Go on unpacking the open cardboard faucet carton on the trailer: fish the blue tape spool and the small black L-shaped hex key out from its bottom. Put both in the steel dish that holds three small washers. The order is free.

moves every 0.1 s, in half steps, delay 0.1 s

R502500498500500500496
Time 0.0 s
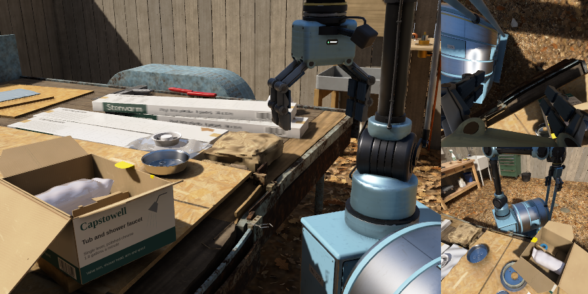C519 R537557428500600500404500473120

R490502502500504500500
R474504508500510500488
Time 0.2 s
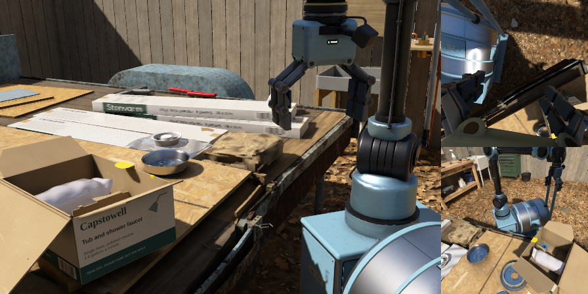C519 R537557428500600500404500474116

R448506518500518500500
R426510526500526500490
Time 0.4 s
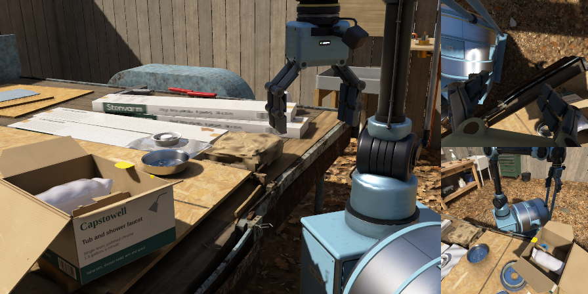C519 R532558430500600500402500479107

R408514532500534500500
R402514536502536500489
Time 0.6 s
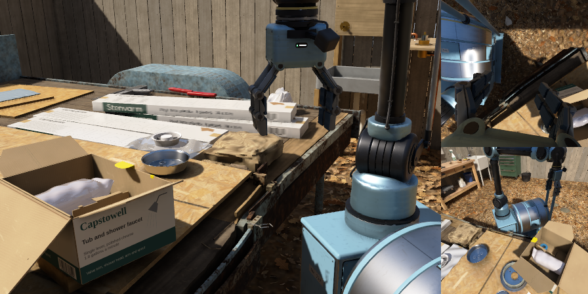C519 R525559433500600499401500488099

R398514539502538502500
R398514539500538502490
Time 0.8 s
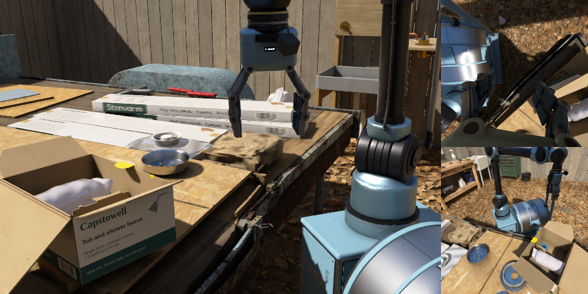C519 R515560437501600500400501501089

R398514539500538502500
R398514539502536502490
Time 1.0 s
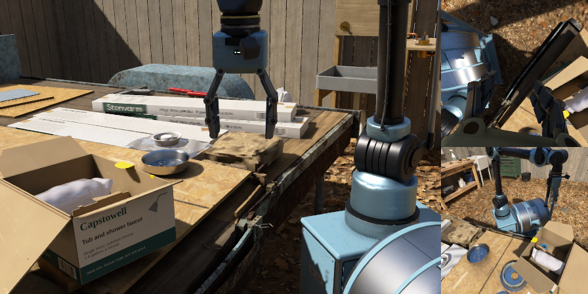C519 R501562442501600499402501518080

R398514537502536502500
R398514539502538502490
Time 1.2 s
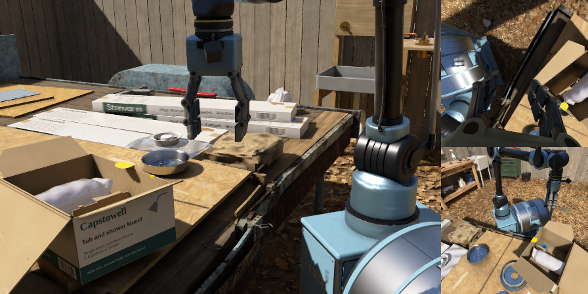C519 R493563445501600500404501527071

R398514539500538502500
R398514539500538502490
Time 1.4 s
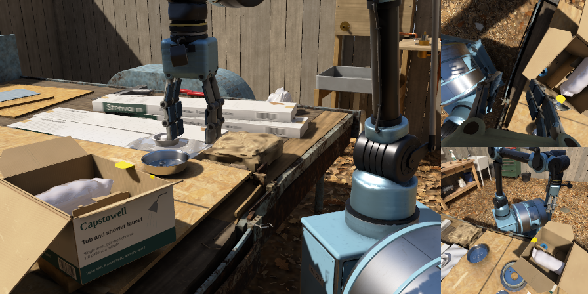C519 R480565450500600500410501544062

R400516536502538500500
R404516534502538500492
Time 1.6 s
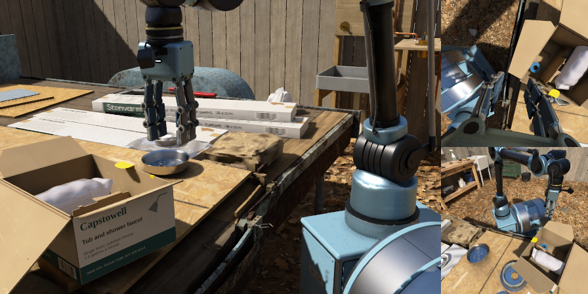C519 R472566454500600499415501553052

R418518528502534502500
R440520522500530502500
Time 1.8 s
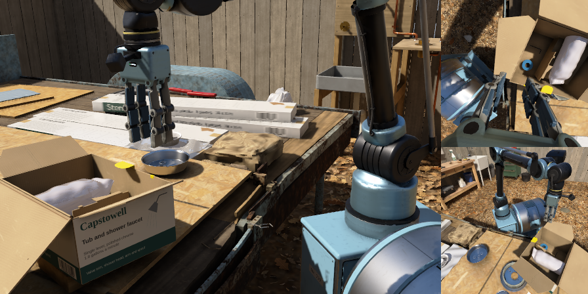C519 R461569458501600500425501566045

R456528514500522502500
R466536512500512502500
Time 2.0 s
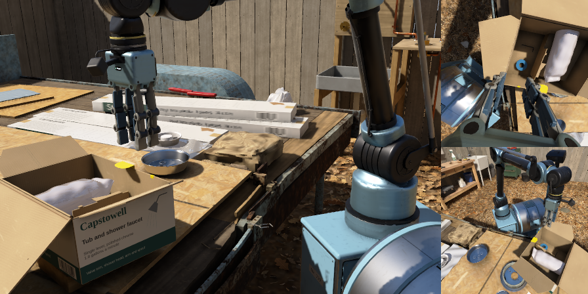C519 R456572460501600499431501572045

R470554508
R478576506
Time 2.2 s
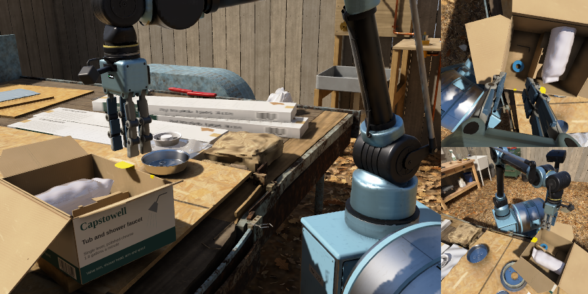C519 R453577461500600499432501573045

R486592502
R494598500
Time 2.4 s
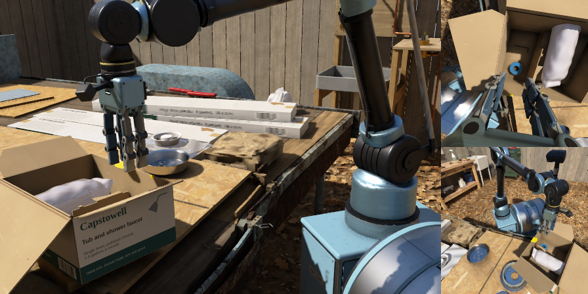C519 R451587462500600499432501573045

R500598498
R500598498
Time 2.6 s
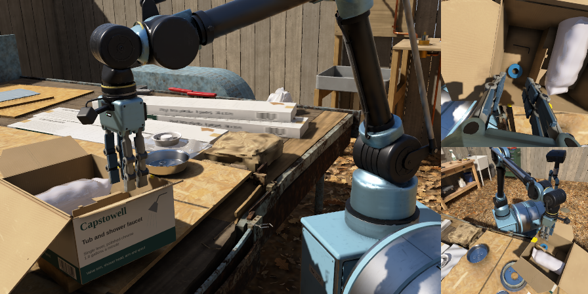C519 R451595462500600499432500573045

R500586498
R500570498
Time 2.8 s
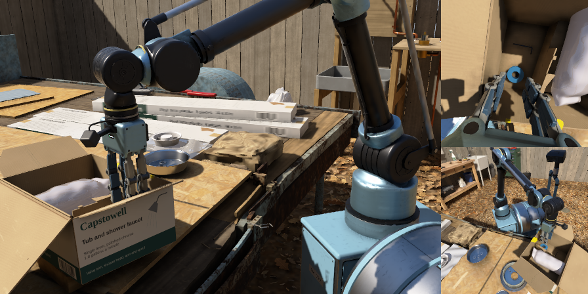C519 R451607462500600499432500573045

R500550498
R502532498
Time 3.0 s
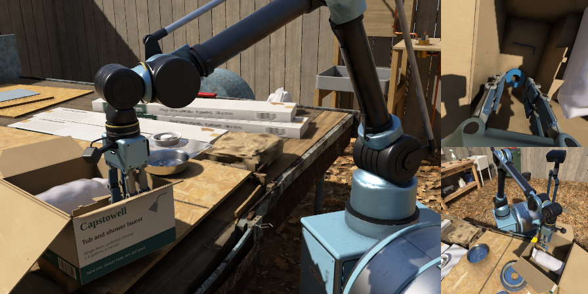C519 R451613462500600499432500573045

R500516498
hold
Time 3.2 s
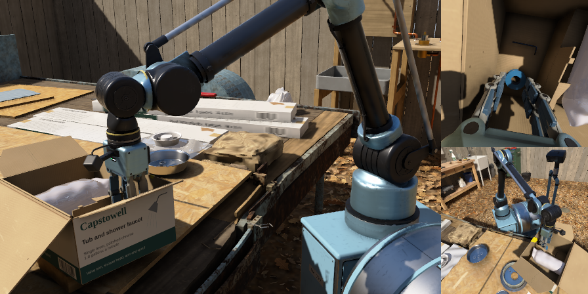C519 R451615462500600499432500573045

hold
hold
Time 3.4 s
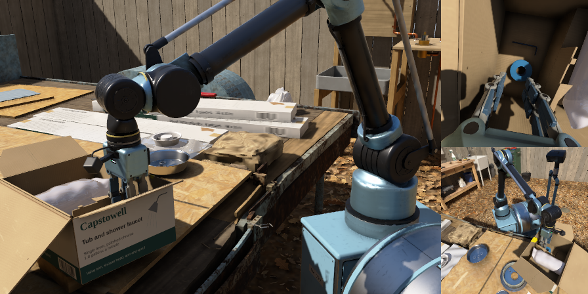C519 R451615462500600499432500573045

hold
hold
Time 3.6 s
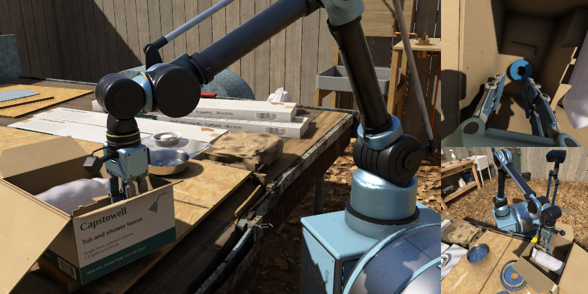C519 R451615462500600499432500573045

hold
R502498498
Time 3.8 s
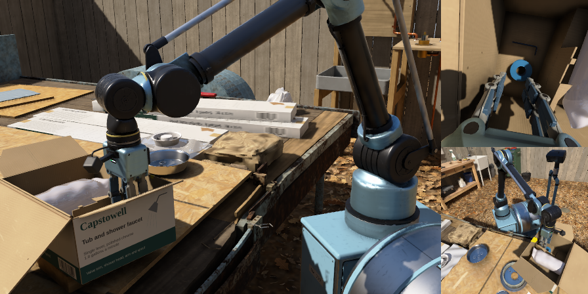C519 R451615462500600499432500573045

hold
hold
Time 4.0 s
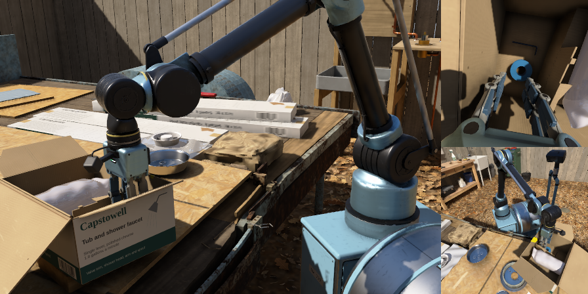C519 R451615462500600499432500573045

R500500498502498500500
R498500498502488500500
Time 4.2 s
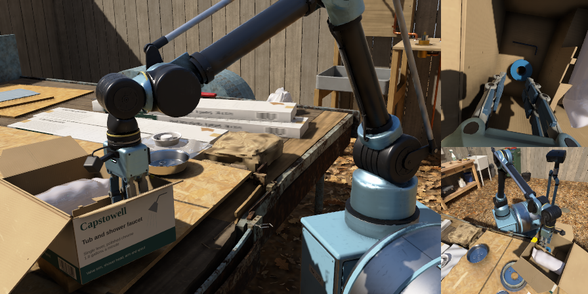C519 R451615462500600500432500573045

R494500496500474500500
R492500496500454500500
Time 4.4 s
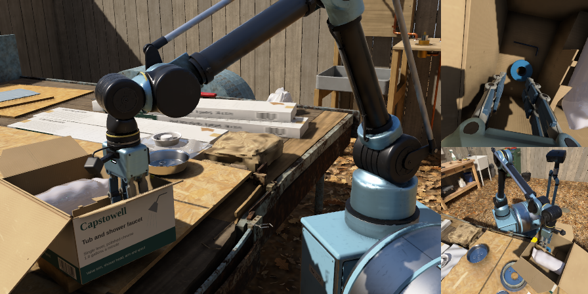C519 R451615462500600500428500569045

R492500494500438500500
R492500494500430500500
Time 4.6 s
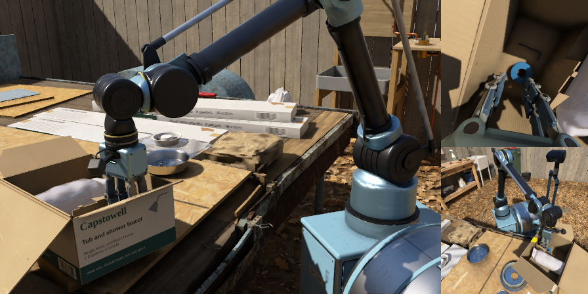C519 R449615461500600500413500549045

R490500494500426500500
R490500494500424500500
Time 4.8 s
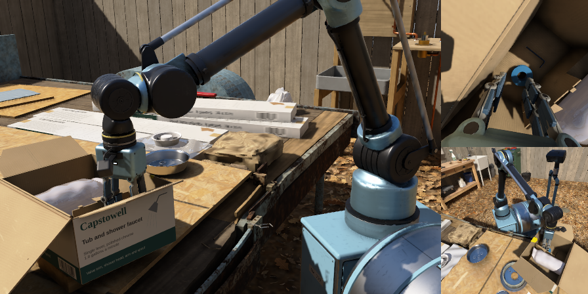C519 R448615461500600500403500524045

R490502494500424500503
R490504494500424500500
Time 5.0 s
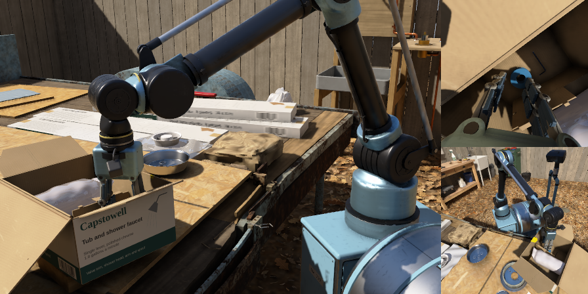C519 R448615460500600500400500504045

R490506494500424500508
R490506494500424500500
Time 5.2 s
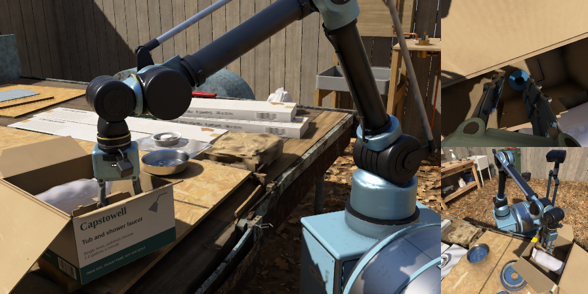C519 R447616460500600500403500476051

R492508494500426500508
R492508494500430500500
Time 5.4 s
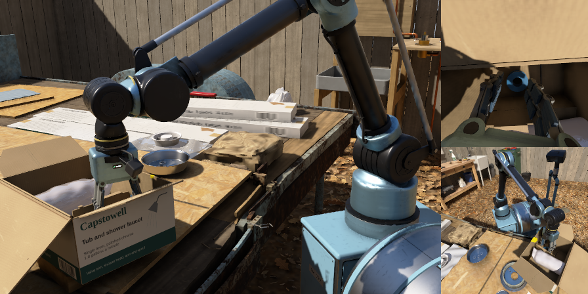C519 R445617459500600500416500445063

R494510494500436500500
R494510494500452500500
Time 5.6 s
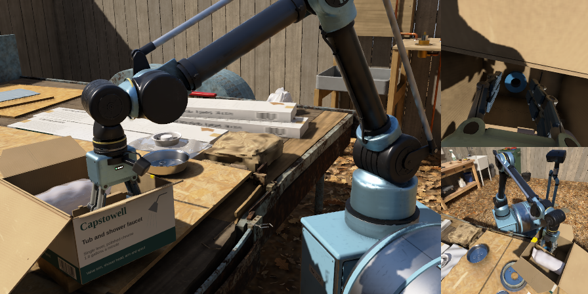C519 R445618459500600500432500427063

R496510496500470502500
R498518498500486502500
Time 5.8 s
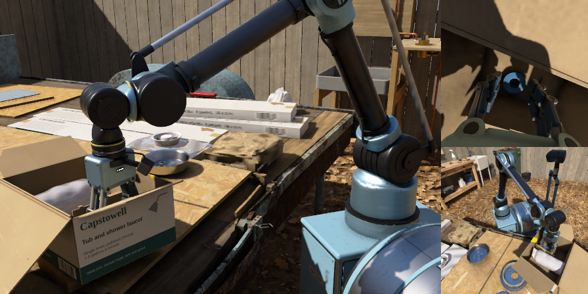C519 R444619459500600500441500419063

R500526498
R500520498
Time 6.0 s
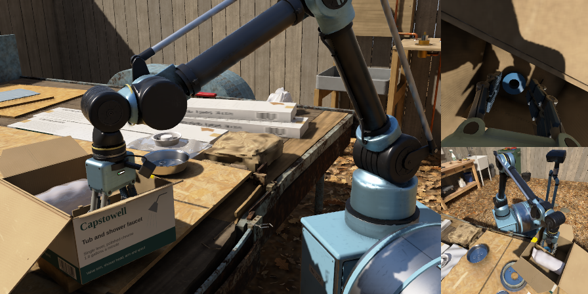C519 R444622459500600500443500418063

R500508498500500500460
R500502498500500500460
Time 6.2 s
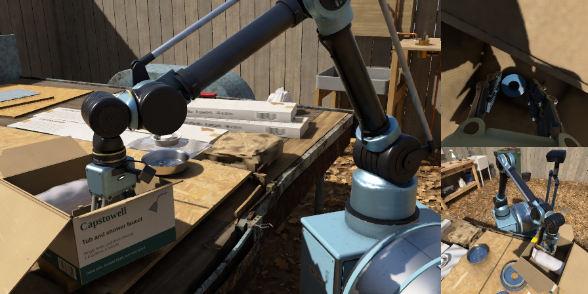C519 R444623459500600500443499418059

R500502498502500500460
R502502498502500500490
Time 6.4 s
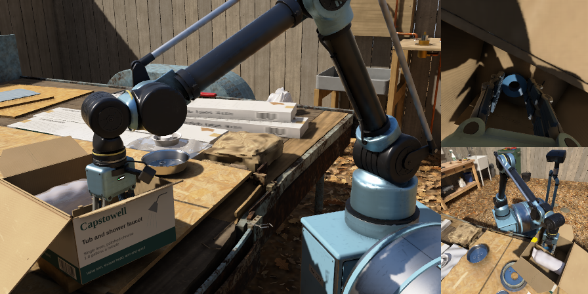C519 R444623459500600500443500418052

R502502498500500500490
R500502498500500498490
